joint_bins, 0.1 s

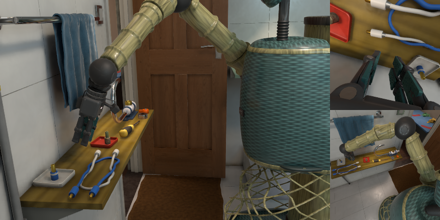R joints 135 -12 42 84 -52 -50 78, 797 220 89, 37 -7 -93, 16 99 -1, 32. Torso joints 407. Base. Camera 573 1246 457, -5 -96 -27, -100 6 -4

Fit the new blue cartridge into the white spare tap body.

122 122 129 112 130 121 123 73 127 128 128 128
